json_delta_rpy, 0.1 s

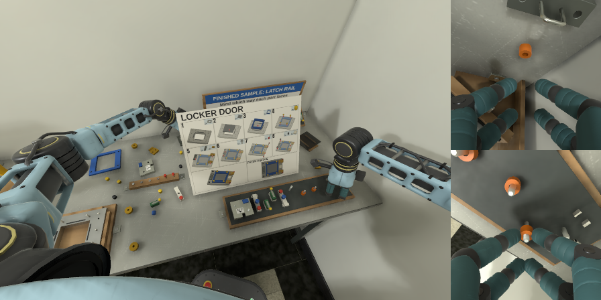R 486 -278 53, -9 -25 -97, 95 -31 -1, 9, tips 18 -12 131, 19 14 131, -19 5 131, -19 -8 131. L 659 305 61, 54 -36 -76, 55 84 0, 17, tips 18 17 131, 19 -17 131, -19 -16 131, -19 17 131. Base. Camera 129 19 611, 61 16 -77, 25 -97 0

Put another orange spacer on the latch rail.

{"right": {"position": {"x": 0.1, "y": -0.1, "z": -2.6}, "grip": 0.00}, "left": {"grip": 0.15}}
